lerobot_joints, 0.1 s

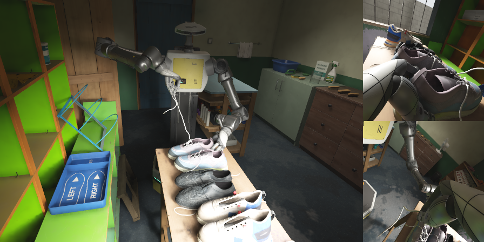R joints 95 70 -87 106 -43 56 117, 506 -108 512, 7 5 -100, -22 98 3, 0, tips 18 47 134, 18 56 136, 7 48 68, -11 47 60. L joints 19 28 -29 108 35 -47 64, 648 81 237, 7 -78 -63, -100 -7 -3, 66, tips 11 -5 134, 27 -87 136, 8 -88 135, -11 -91 131. Torso joints 686. Base. Camera 1611 -123 869, -90 6 -43, 4 100 5
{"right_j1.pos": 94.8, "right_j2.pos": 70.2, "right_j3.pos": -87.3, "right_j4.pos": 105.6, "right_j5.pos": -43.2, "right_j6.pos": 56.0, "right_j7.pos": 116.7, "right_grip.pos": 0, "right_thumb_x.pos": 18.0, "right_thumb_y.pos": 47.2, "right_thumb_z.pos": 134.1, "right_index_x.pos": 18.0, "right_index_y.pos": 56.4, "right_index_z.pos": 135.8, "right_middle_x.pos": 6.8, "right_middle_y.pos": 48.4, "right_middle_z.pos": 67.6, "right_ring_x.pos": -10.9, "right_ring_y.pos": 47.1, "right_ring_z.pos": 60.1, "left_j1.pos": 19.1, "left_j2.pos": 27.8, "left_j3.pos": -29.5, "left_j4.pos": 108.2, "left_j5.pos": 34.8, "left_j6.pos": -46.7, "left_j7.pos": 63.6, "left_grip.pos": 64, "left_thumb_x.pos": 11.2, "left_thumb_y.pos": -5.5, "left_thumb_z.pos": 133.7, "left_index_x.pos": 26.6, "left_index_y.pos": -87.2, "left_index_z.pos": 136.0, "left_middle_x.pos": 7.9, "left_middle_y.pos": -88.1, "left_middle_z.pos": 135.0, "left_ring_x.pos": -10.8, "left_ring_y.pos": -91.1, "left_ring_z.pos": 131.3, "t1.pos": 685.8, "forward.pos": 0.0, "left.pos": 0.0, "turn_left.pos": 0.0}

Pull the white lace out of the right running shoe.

{"right_j1.pos": 94.7, "right_j2.pos": 71.7, "right_j3.pos": -86.7, "right_j4.pos": 111.5, "right_j5.pos": -42.2, "right_j6.pos": 52.9, "right_j7.pos": 118.7, "right_grip.pos": 0, "right_thumb_x.pos": 23.7, "right_thumb_y.pos": 87.6, "right_thumb_z.pos": 109.9, "right_index_x.pos": 27.1, "right_index_y.pos": 13.9, "right_index_z.pos": 108.9, "right_middle_x.pos": 6.8, "right_middle_y.pos": 48.0, "right_middle_z.pos": 67.9, "right_ring_x.pos": -10.9, "right_ring_y.pos": 46.5, "right_ring_z.pos": 60.1, "left_j1.pos": 19.1, "left_j2.pos": 27.6, "left_j3.pos": -29.7, "left_j4.pos": 107.4, "left_j5.pos": 35.1, "left_j6.pos": -46.5, "left_j7.pos": 63.3, "left_grip.pos": 49, "left_thumb_x.pos": 16.2, "left_thumb_y.pos": -57.5, "left_thumb_z.pos": 121.7, "left_index_x.pos": 22.9, "left_index_y.pos": -57.0, "left_index_z.pos": 129.0, "left_middle_x.pos": 6.3, "left_middle_y.pos": -69.5, "left_middle_z.pos": 131.3, "left_ring_x.pos": -11.0, "left_ring_y.pos": -84.5, "left_ring_z.pos": 131.1, "t1.pos": 684.4, "forward.pos": 0.0, "left.pos": 0.1, "turn_left.pos": 0.0}
